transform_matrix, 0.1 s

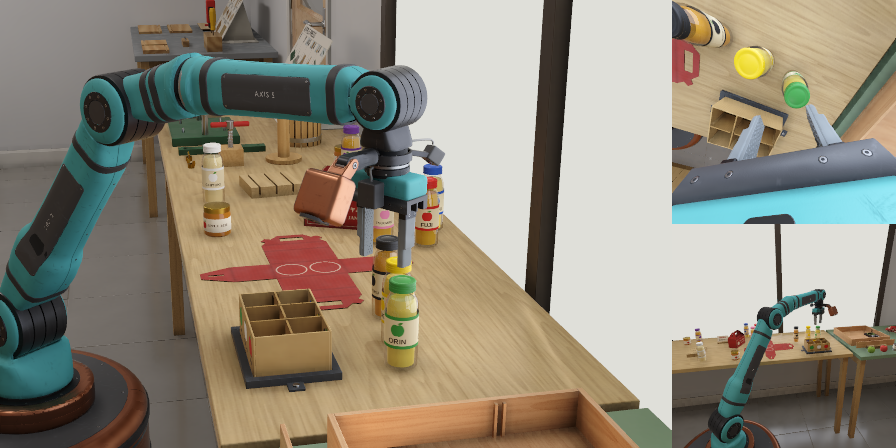R 827 -463 174, -1 1 -100, 81 -59 -1, 60. Base. Camera 898 -1810 656, -10 95 -31, 99 11 0
matrix: 0.589 0.808 -0.006 0.827 0.808 -0.589 0.005 -0.463 0.001 -0.008 -1.000 0.174; gripper: 0.060
base: 0.000 0.000 0.000

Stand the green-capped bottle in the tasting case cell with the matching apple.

matrix: 0.529 0.849 0.001 0.851 0.849 -0.529 0.009 -0.467 0.008 -0.004 -1.000 0.173
